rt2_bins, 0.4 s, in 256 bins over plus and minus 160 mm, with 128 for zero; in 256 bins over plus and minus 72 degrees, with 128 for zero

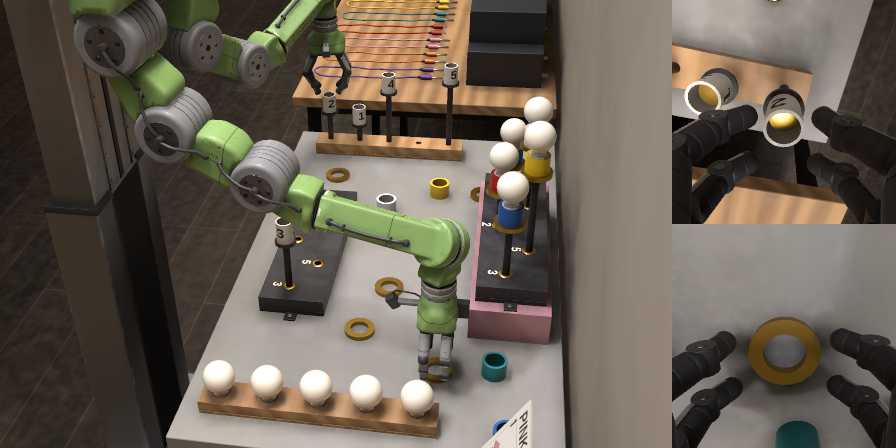R 594 -248 33, 0 0 -100, 0 100 0, 63, tips 18 -40 147, 18 39 147, -18 39 147, -18 -39 147. L 250 542 178, 1 -1 -100, -98 -18 0, 36, tips 19 26 146, 18 -26 147, -18 -26 147, -18 25 147. Base. Camera 679 -1436 1121, -18 81 -56, 98 18 -4

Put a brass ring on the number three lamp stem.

0 129 128 117 128 128 128 128 128 128 128 128 128 128 128 128 128 128 128 128 128 128 128 128 128 128 183 128 128 128 128 128 128 128 128 128 128 128 128 128 128 128
